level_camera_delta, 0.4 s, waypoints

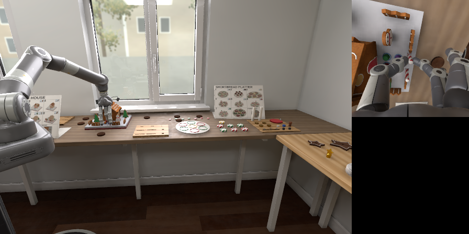R -504 429 1245, 9 99 -7, 15 -9 -98, 7, tips 0 -16 175, 30 95 176, 0 14 178, -30 95 176. Base. Camera 505, 0 32 95, 100 1 0

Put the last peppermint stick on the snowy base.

R500500500500500500501t500499500i500500500m500501500r500500500 B500500500
